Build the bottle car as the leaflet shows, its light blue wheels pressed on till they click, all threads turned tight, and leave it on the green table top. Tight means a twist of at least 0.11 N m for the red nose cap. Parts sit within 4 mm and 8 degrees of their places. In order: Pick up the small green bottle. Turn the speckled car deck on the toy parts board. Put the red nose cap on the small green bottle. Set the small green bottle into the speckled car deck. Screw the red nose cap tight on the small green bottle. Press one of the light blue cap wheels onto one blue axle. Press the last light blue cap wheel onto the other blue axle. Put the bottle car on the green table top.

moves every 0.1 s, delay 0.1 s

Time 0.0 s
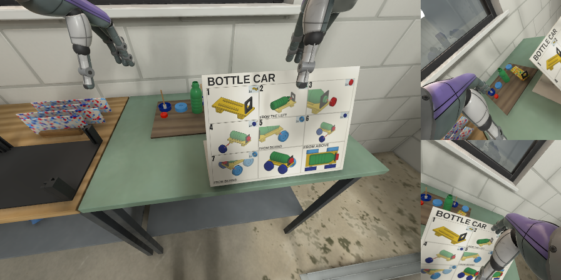C545 R537526319500600500525500597096t515488623i521606624m504606625r487607622e594501261 L447532330500600500476500403096t515512623i521394624m504394625r487393622e385525276

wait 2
Li501500500r500511501
Li502500500m501500500r500542494
Li502500500m502500500r502563467
Lr503550448
Lr502522457
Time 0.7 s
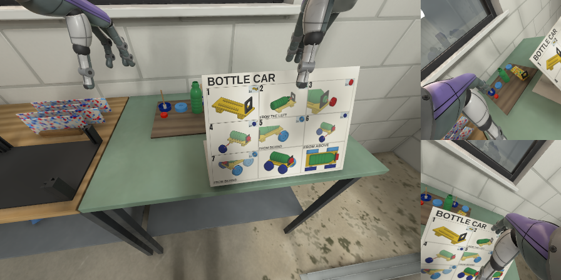C545 R537526319500600500525500597096t515488623i521606624m504606625r487607622e594501261 L447532330500600500476500403096t515512623i523394624m505394625r488451602e385525276

Lr501503477
hold
Lr500499496
R500498500 L500498500
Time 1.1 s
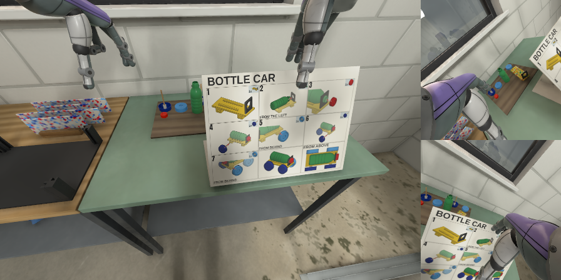C545 R537526319500600500525500597096t515488623i521606624m504606625r487607622e594501261 L447532330500600500476500403096t515512623i523394624m506394625r490460567e385525276

R500492500e499498502 L500492500e502498503
R500484499e499493503 L500485499e504494505
R500478499501500500500e498486502 L500478499501500500500e504488505
R500474499e497482500 L500474500e505485505
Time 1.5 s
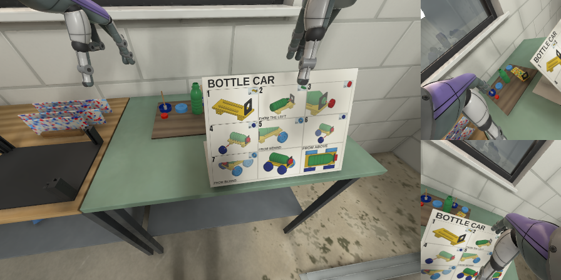C545 R537525320500600501525500597096t515488623i521606624m504606625r487607622e594501262 L447531330500600500476500403096t515512623i523394624m506394625r490459566e387526279

R500474499e496482500 L500474500e506485506
R500477500e496483500 L500477499e505486505
R499480500e497483499 L500480500e504486502
R500482500e498482498 L500482500e502485500
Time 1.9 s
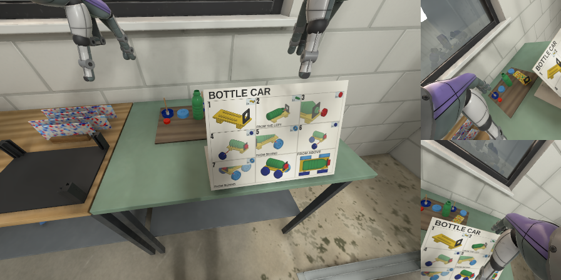C545 R537522321500600501525499597096t515488623i521606624m504606625r487607622e593502264 L447529332500600501476501403096t515512623i523394624m506394625r490459566e390528283

R500479500e498480497 L500479500e503482500
R500478500e498479497 L500478499e503482500
R500477499501500500500e498478496 L500477499501500500500e502480499
R500480499e498480495 L500480500e502482498
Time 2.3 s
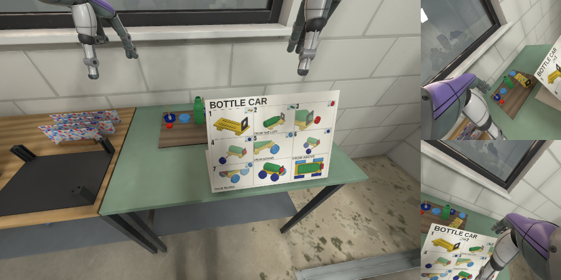C545 R538523324500600501525499597096t515488623i521606624m504606625r487607622e593503265 L448529335500600501476501403096t515512623i523394624m506394625r490459566e391530286

R500482500e498481495 L500482500e502483498
R500482501e497481496 L500482500e503483498
R500483501e496481495 L500483501499500500500e503483497
R500488501499500500500e497482494 L500487501e502483495
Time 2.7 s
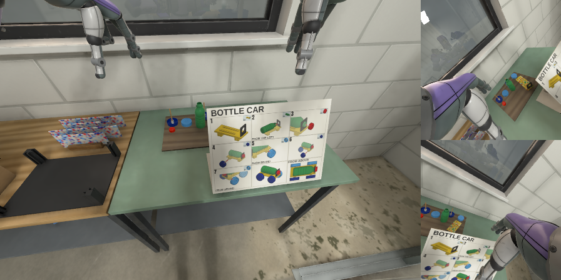C545 R539524328500600502525498597096t515488623i521606624m504606625r487607622e593504267 L449531339500600502476502403096t515512623i523394624m506394625r490459566e394532289

R501496502e498489496 L501495502499500500500e502491496
R500502502499500500500 L501501502e502500499
R500504501499500500500 L500503501
L500500500500500500500
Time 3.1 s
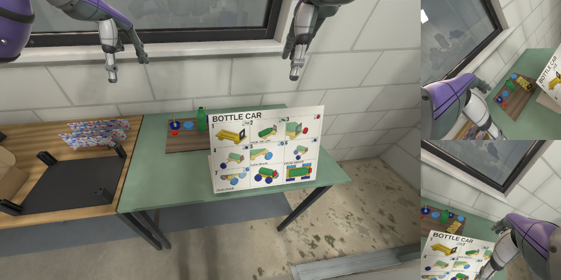C545 R540530333500600500525500597096t515488623i521606624m504606625r487607622e593509270 L450536343500600500476500403096t515512623i523394624m506394625r490459566e395537292

R500496499
hold
hold
R497501500500500502500
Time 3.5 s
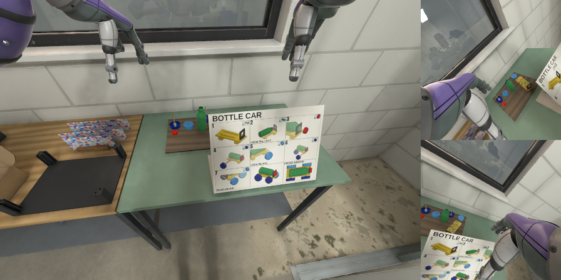C545 R540529332500600500525500597096t515488623i521606624m504606625r487607622e593508270 L450535343500600500476500403096t515512623i523394624m506394625r490459566e395537292

R492503499499500507500
R486506497497501512500e503504499
R480508495496502518500e504504498
R473509493494504524500e506509498
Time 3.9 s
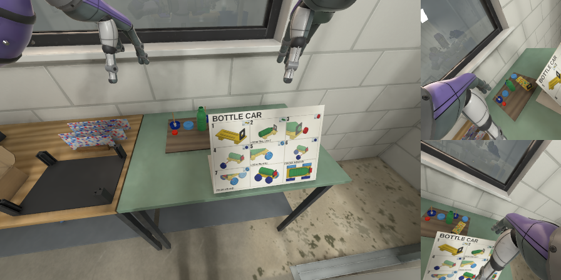C545 R535531331487599497526506596096t515488623i521606624m504606625r487607622e594510269 L450535343500600500476500403096t515512623i523394624m506394625r490459566e395536292

R468509490492505529500e507512498
R464506487489507534500e509515497
R461500485484510539500e509517497
R461492483479512543500e510519496
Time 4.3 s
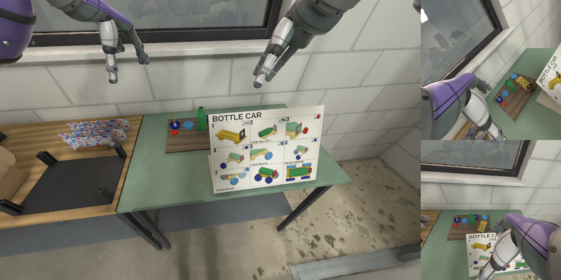C545 R519534326445582488526531591096t515488623i521606624m504606625r487607622e597516269 L450535343500600500476500403096t515512623i523394624m506394625r490459566e395537292

R462483482474515547500e511519494
R467475483467517550500e512520492
R475467488460519551500e512521491
R485461494453520553500e512524490
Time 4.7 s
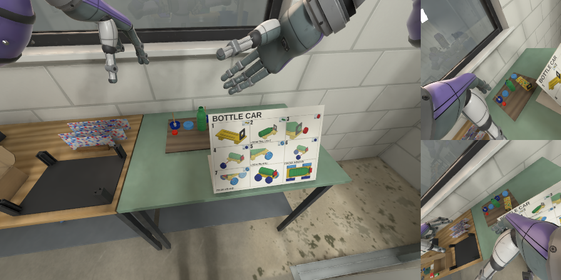C545 R502524319403520484506577563096t515488623i521606624m504606625r487607622e602524266 L450535343500600500476500403096t515512623i523394624m506394625r490459566e395536292

R497459502448519552500e512524489
R510460511443518553500e511524488
R522466519438516553500e511524486
R532477526436514552500e510523485
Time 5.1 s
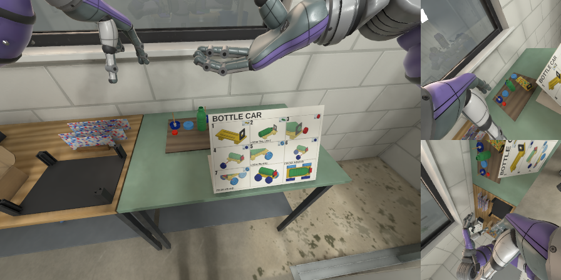C545 R503504323418449526447585499096t515488623i521606624m504606625r487607622e606534261 L450535343500600500476500403096t515512623i523394624m506394625r490459566e395536292

R540490532434512553500e510522484
R546504535433510553500e510521484
R548518534434509553500
R546530530438509552500
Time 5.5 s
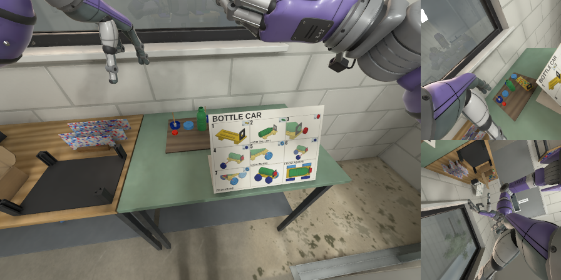C545 R522502339467463587406501465096t515488623i521606624m504606625r487607622e611542254 L450535343500600500476500403096t515512623i523394624m506394625r490459566e395537292

R542540524442509550500
R539549517445509548500
R533552510449509545500e506511483
R528552503454510541500e505507484
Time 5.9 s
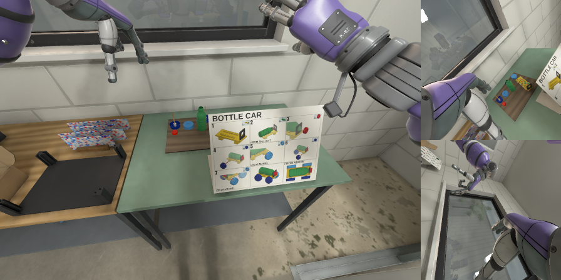C545 R540523348484529594434425512096t515488623i521606624m504606625r487607622e613548247 L450535343500600500476500403096t515512623i523394624m506394625r490459566e395536292

R523550498458511537500e504507486
R518548494462512533500e504508488
R514543491468511528500e503506490
R511536489473510523500
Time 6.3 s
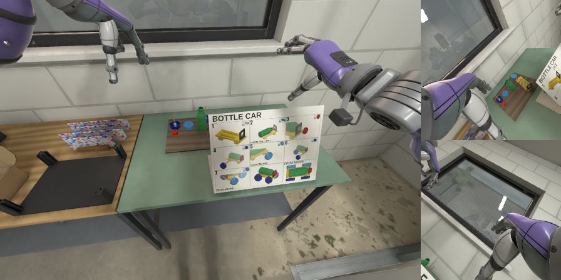C545 R549546346471567568483426565096t515488623i521606624m504606625r487607622e615551242 L450535343500600500476500403096t515512623i523394624m506394625r490459566e395537292

R508528489478509518500
R505522491483507513500
R503514494489504508500
R501507497494502504500
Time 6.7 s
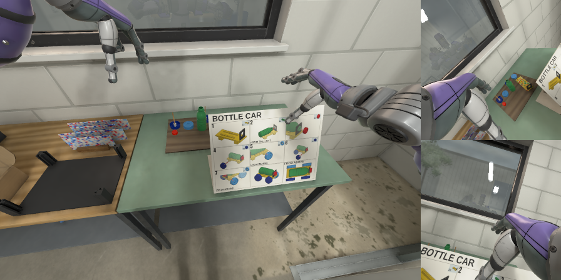C545 R551557341460576552506446584096t515488623i521606624m504606625r487607622e615552239 L450535343500600500476500403096t515512623i523394624m506394625r490459566e395536292

hold
hold
R500500500
hold
R496498501
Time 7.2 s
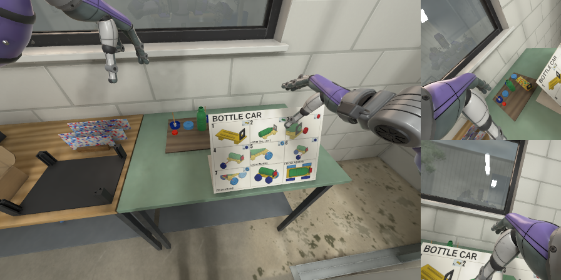C545 R552559340459577549510451586096t515488623i521606624m504606625r487607622e616552239 L450535343500600500476500403096t515512623i523394624m506394625r490459566e395536292

R486494504
R475490507
R464487509
R459485510
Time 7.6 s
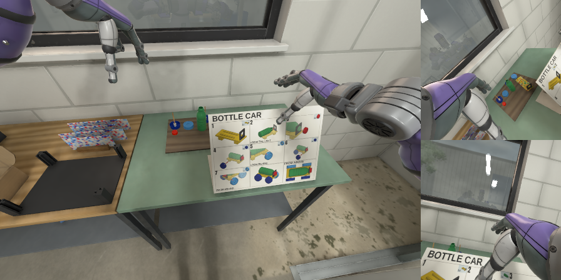C545 R542555343459577549510451586096t515488623i521606624m504606625r487607622e611554248 L450535343500600500476500403096t515512623i523394624m506394625r490459566e395536292

R456484511e475499540
R456484511e473496539
R455484511e470495539
R457485511e468495536
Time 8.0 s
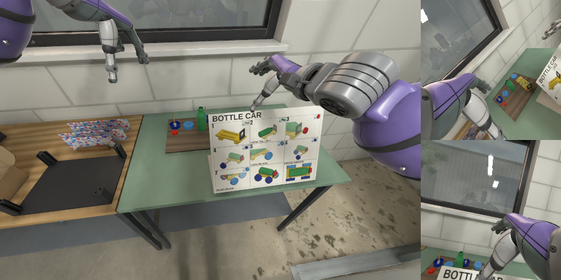C545 R523549348459577548510451587096t515488623i521606624m504606625r487607622e600553265 L450535343500600500476500403096t515512623i523394624m506394625r490459566e395536292

R456483511e465493534
R460484510e467491529
R466488508e472492523
R475492506e479494516
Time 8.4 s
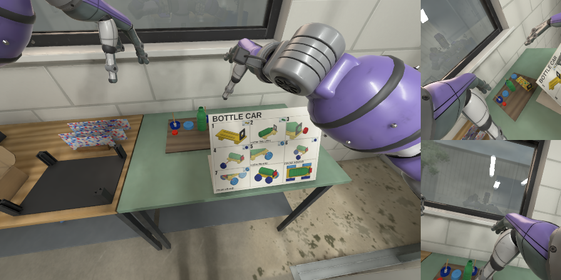C545 R506542352459577548510451587096t515488623i521606624m504606625r487607622e586550277 L450535343500600500476500403096t515512623i523394624m506394625r490459566e395536292

R488495503
hold
hold
hold
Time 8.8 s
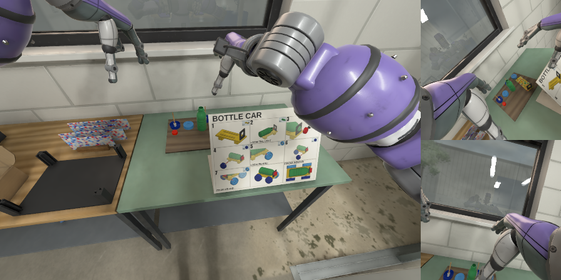C545 R503541353459577549510451586096t515488623i521606624m504606625r487607622e583549279 L450535343500600500476500403096t515512623i523394624m506394625r490459566e395536292

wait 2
B502498502
B505495505
B510490510
B515485514
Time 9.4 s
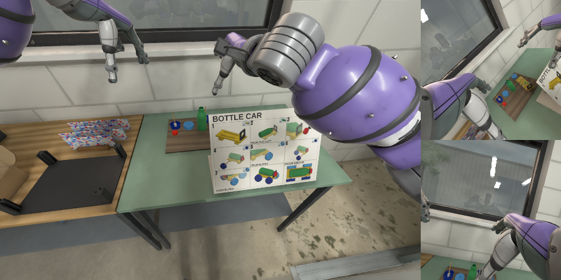C545 R503541353459577549510450586096t515488623i521606624m504606625r487607622e584549280 L450535343501600500476500403096t515512623i523394624m506394625r490459566e396536292

B520481518
B524477523
B527474526
B531470530
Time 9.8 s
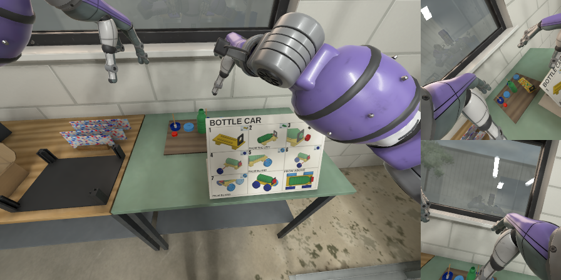C545 R503541353459577549510451586096t515488623i521606624m504606625r487607622e585549281 L450535343500600500476500403096t515512623i523394624m506394625r490459566e397536292

B533468531
B536466534
B538465535
B539464537
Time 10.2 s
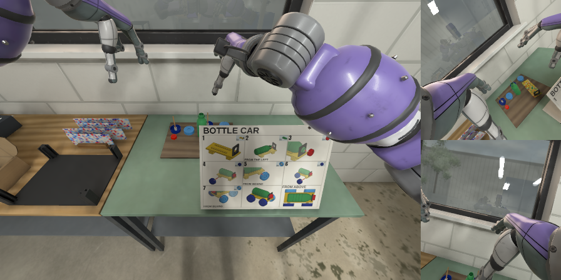C545 R503541353459577549510451586096t515488623i521606624m504606625r487607622e585549282 L450535343500600500476500403096t515512623i523394624m506394625r490459566e396537292

B540463537
B540462538
B538464536
B537465535
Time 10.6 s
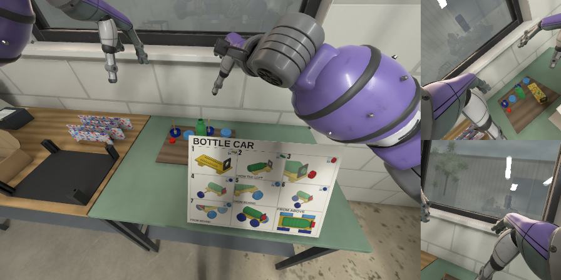C545 R503541353459577549510451586096t515488623i521606624m504606625r487607622e584549282 L450535343500600500476500403096t515512623i523394624m506394625r490459566e396536292

B536467534
B533469532
B530471529
B527474525
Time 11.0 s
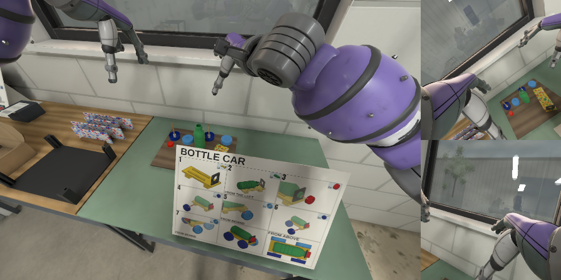C545 R503541353459577549510451586096t515488623i521606624m504606625r487607622e583549279 L450535343500600500476500403096t515512623i523394624m506394625r490459566e395536292

B523477522
B518482518
B514487513
B510491509
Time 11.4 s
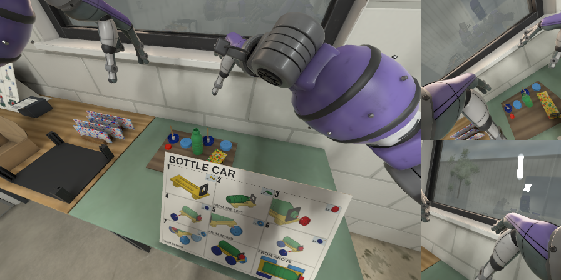C545 R503541353459577549510451586096t515488623i521606624m504606625r487607622e583549280 L450535343500600500476500403096t515512623i523394624m506394625r490459566e395536292

R499500500 B505495505
hold
hold
B501499501
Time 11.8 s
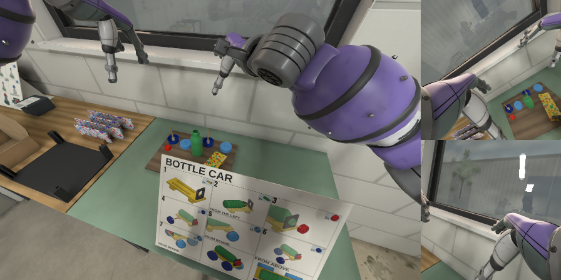C545 R503541353459577549510451586096t515488623i521606624m504606625r487607622e583549279 L450535343500600500476500403096t515512623i523394624m506394625r490459566e395536292

B502497502
B503497503
B504496503
B504496504
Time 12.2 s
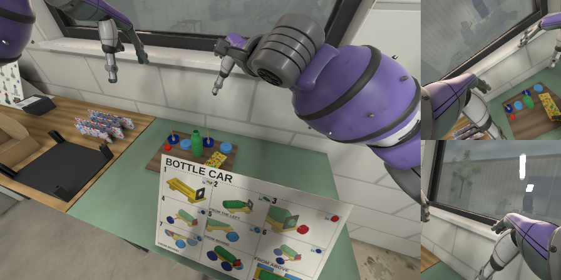C545 R503541353459577549510451586096t515488623i521606624m504606625r487607622e583549279 L450535343500600500476500403096t515512623i523394624m506394625r490459566e395536292

B505495504
B505495505
B506494505
B506494506
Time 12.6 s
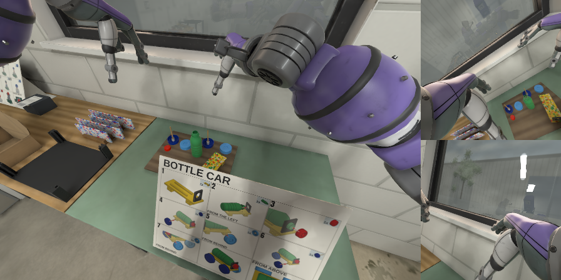C545 R503541353459577549510451586096t515488623i521606624m504606625r487607622e583549279 L450535343500600500476500403096t515512623i523394624m506394625r490459566e395536292

B506494506
B507494507
B507493507
B507492507
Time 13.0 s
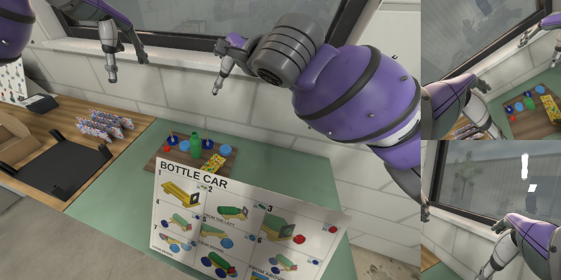C545 R503541353459577549510451586096t515488623i521606624m504606625r487607622e584549280 L450535343500600500476500403096t515512623i523394624m506394625r490459566e396536292

B508492507
B508493508
B508493508
B508492508
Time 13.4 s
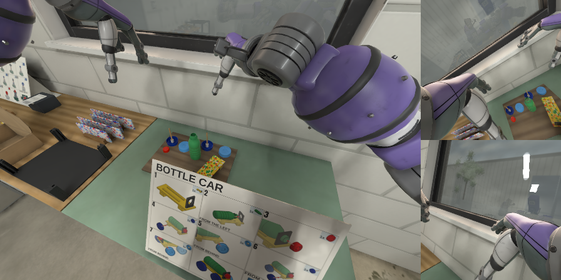C545 R503541353459577549510451586096t515488623i521606624m504606625r487607622e583549279 L450535343500600500476500403096t515512623i523394624m506394625r490459566e395536292

B508492507
B507492507
B507493507
B507493507
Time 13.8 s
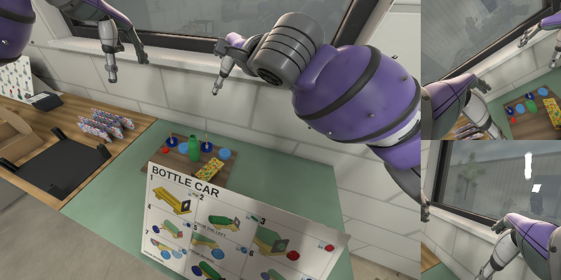C545 R503541353459577549510451586096t515488623i521606624m504606625r487607622e583549280 L450535343500600500476500403096t515512623i523394624m506394625r490459566e395536292

B507493507
B507493507
B507494506
B506494506
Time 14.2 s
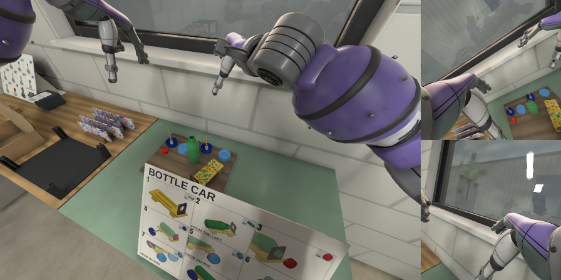C545 R503541353459577549510451586096t515488623i521606624m504606625r487607622e583549280 L450535343500600500476500403096t515512623i523394624m506394625r490459566e395536292

B505495505
B505495505
B504496504
B504496503
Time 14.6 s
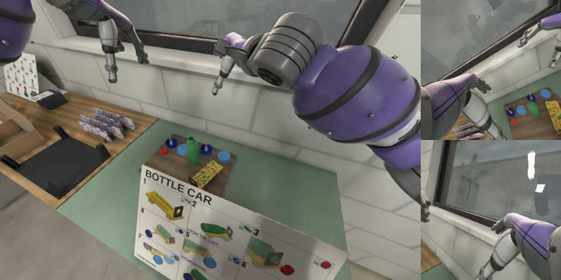C545 R503541353459577549510451586096t515488623i521606624m504606625r487607622e583549279 L450535343500600500476500403096t515512623i523394624m506394625r490459566e395536292

B503497503
B502497503
B502498502
hold
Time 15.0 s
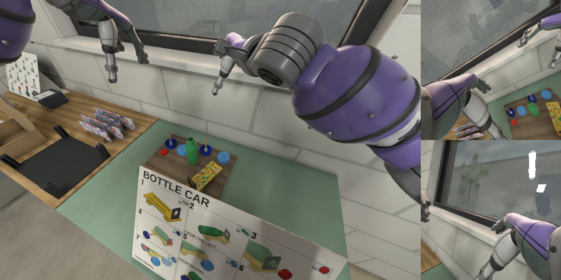C545 R503541353459577549510451586096t515488623i521606624m504606625r487607622e583549279 L450535343500600500476500403096t515512623i523394624m506394625r490459566e395536292

hold
hold
hold
hold
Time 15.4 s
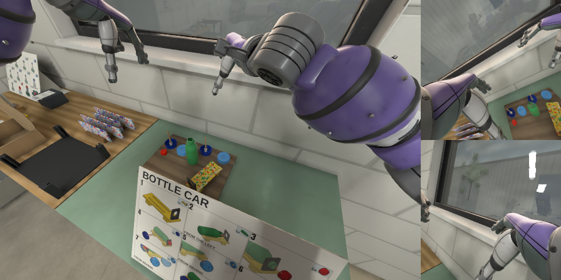C545 R503541353459577549510451586096t515488623i521606624m504606625r487607622e583549279 L450535343500600500476500403096t515512623i523394624m506394625r490459566e395536292

hold
hold
hold
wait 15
R504512498497499504500 L506512502500507500500t500497501i500506501m500503500
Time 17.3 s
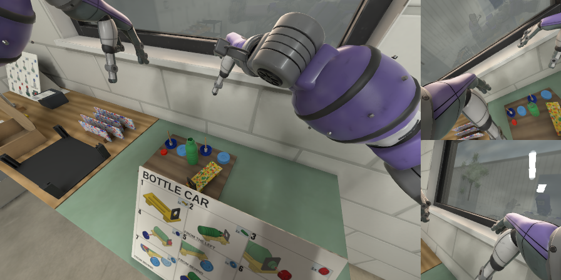C545 R503541353459577549510451586096t515488623i521606624m504606625r487607622e583549279 L450535343500600500476500403096t515512623i523394624m506394625r490459566e395536292

R508525496494498508500 L513526505500514500500t500492501i500511501m500508500
R511538494491497512500 L519539508500520500500t500488501i501514501m500512500
R513544492490496515500 L523546510501524499500t500489500i501512500m500512500
R514549491489496516500e519529471 L524550510501526499500t500488500i500511500m500512500
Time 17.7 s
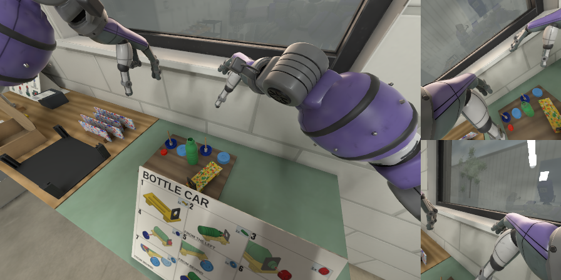C545 R507555350445574538513463592096t515488623i521606624m504606625r487607622e589560271 L457550346500600500451501413077t515500624i524410626m506406625r490459566e394543290

R515549492488496516500 L525551509501527499500t500488500i500511500m500512500
R515549492488496516500 L525550510501527499500t500486500i500505500m500512500
R515550492488496516500 L525551510500527499500t500495500i500505500m500505500
R514548492489497515500 L525550510500526500500t500497500i500504500m500505500
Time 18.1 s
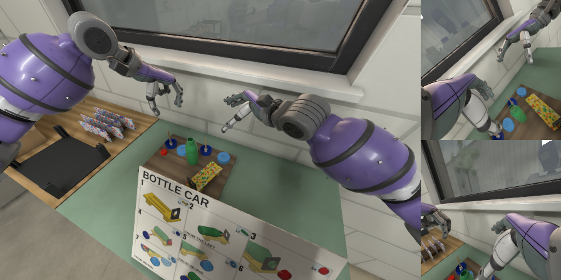C545 R512576346427564522514483598096t515488623i521606624m504606625r487607622e595570259 L468571350502600500421502439052t515486624i524419626m506419625r490459566e398554291

R513548492489497515500e511509479 L524549510501526500500t500501500i500501500m500501500
R512543493490497513500e510504484 L522549509501524499500t500488499i499505499m500507499r500500499
R510531495493497510500 L517544507501519499500t500499500i500501500m500502500r500501500
R505517497496498506500 L509535503501511500500t500493499i500504499m500504499
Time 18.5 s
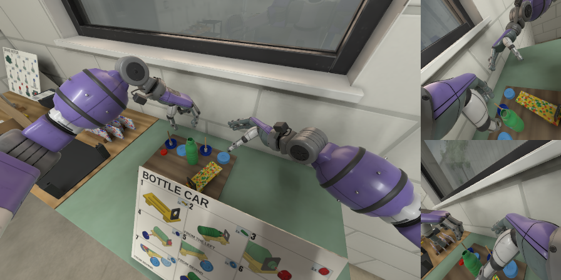C545 R517593342415551510511499599096t515488623i521606624m504606625r487607622e599573252 L477592354503600500405502469041t515481624i523424625m506424625r490460565e407563294

L503525501t500503500i500499500m500498500r500500501
L500513500i500499500
hold
R500500500 L500500500
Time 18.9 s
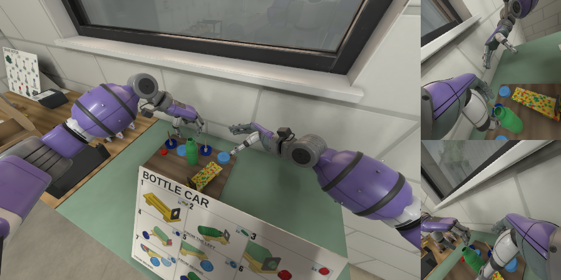C545 R517594342414550509511500599096t515488623i521606624m504606625r487607622e599573252 L478598354502600501404503473045t515483624i523423625m506422625r490460566e409565294

hold
L500501500
L500509499
L500517498
L500519498
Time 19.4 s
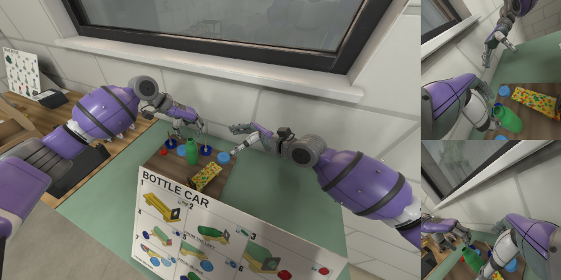C545 R517594342414550509511500599096t515488623i521606624m504606625r487607622e599573252 L478602354502600501404502472045t515483624i523423625m506422625r490460566e408567293

L500515500
L500508500
L500503500
L500500500
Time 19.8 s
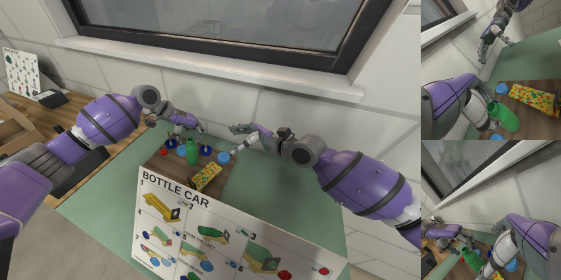C545 R517594342414550509511500599096t515488623i521606624m504606625r487607622e599573252 L478606354502600501404502473045t515483624i523423625m506422625r490460566e409568292

hold
Lt500497500i500502500m500502500
Lt500492500i500508500m500508500
Lt500488500i500511500m500511500
Lt500489500i500511500m500511500
Lt500491500m500510500
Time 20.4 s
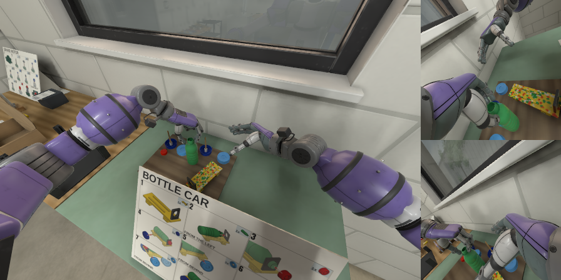C545 R517594342414550509511500599096t515488623i521606624m504606625r487607622e599573252 L478606354502600501404502472024t515472624i524434625m506433625r490460566e409568292

Lt500497499i500502499m500502499r500500499
Lt501490497i499504499m500505498r500500497
Lt502482494i499508498m500508496
Li499508498m500509496r500500497
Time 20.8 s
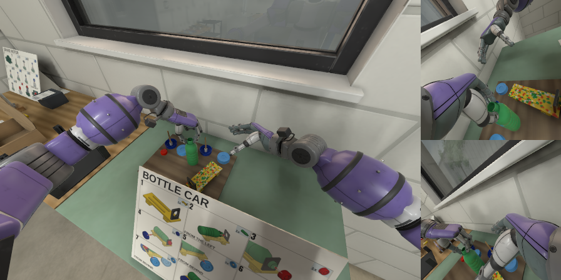C545 R517594342414550509511500599096t515488623i521606624m504606625r487607622e599573252 L478606354502600501404502472019t516469624i523437625m506434625r490460564e409568292

Lt500488497i499506498m500509497r500500497
Lt500489497i499506498r500500497
Lr500500497
Lt501488497m500508497r500499497
